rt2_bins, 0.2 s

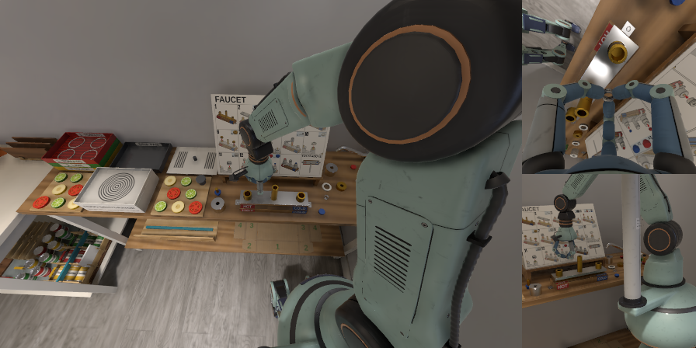R 382 168 127, -1 0 -100, 100 -5 -1, 14, tips 0 -16 132, 13 7 132, -13 7 132. Base. Camera 43 202 689, 56 -7 -82, -12 -99 0

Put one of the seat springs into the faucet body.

0 127 147 112 128 128 129 255 128 128 128 128 128 128 128 128 128 128 128 128
